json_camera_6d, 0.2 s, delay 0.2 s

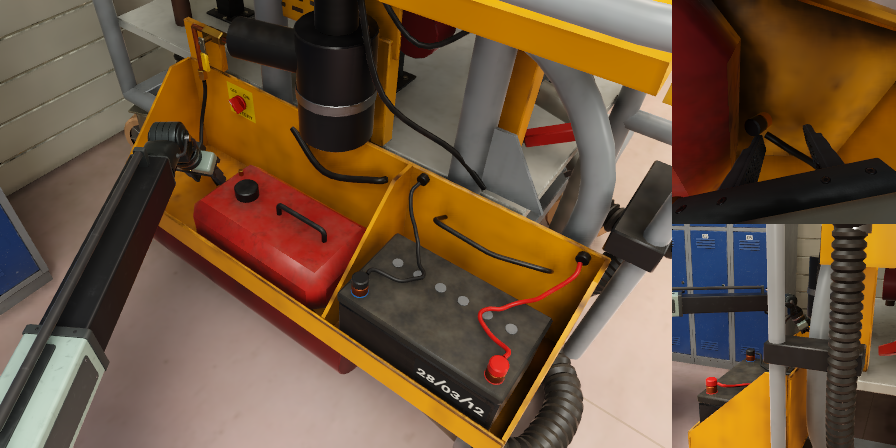R -319 -116 1398, 11 25 96, -97 -18 16, 55. Camera 1008, 0 -69 -72
{"arm": {"position": [-0.319, -0.116, 1.398], "rotation": [-0.213, 0.952, -0.218, -0.971, -0.180, 0.159], "gripper": 0.055}}

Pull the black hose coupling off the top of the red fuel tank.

{"arm": {"position": [-0.318, -0.148, 1.364], "rotation": [-0.213, 0.952, -0.218, -0.971, -0.181, 0.156], "gripper": 0.055}}
